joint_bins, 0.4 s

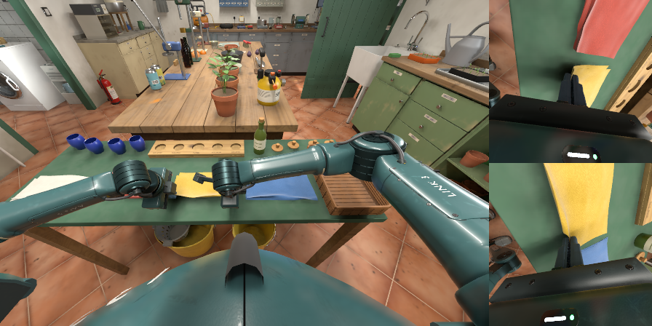R joints 78 9 -100 102 -128 83 8, 428 40 831, 41 0 -91, 91 1 41, 3. L joints 46 62 -65 125 -135 77 152, 426 245 831, 40 0 -92, 92 1 40, 2. Torso joints 366. Base. Head 0 45. Camera 111 0 1296, 71 0 -71, 0 -100 0

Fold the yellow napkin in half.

128 128 127 128 127 128 128 45 127 128 127 129 126 127 129 47 128 128 128 128 128 128
